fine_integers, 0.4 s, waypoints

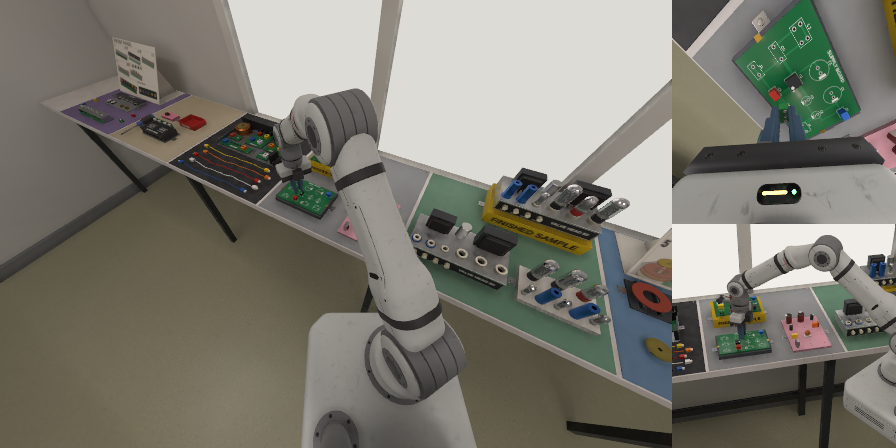R 614 294 85, 0 -1 -100, 50 -86 0, 11. Base. Head 0 53. Camera -2 150 682, 60 0 -80, 0 -100 0
61356,29393,8546,30279,8166,-89,1146,0,0,0,3,9242

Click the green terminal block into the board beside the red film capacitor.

63874,35197,6587,27421,15308,-34,46,6,0,0,7,9242
